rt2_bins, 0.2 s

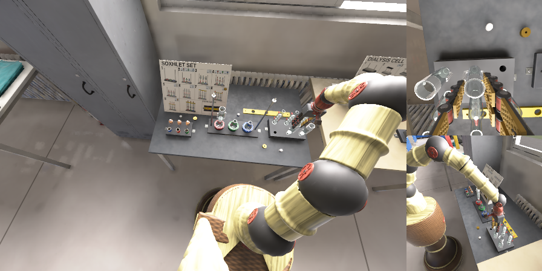R 648 -217 888, 0 0 -100, -19 98 0, 34. Base. Camera 38 206 1737, 40 12 -91, 29 -96 0

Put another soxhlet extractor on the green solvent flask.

0 128 128 143 128 128 128 197 128 128 128
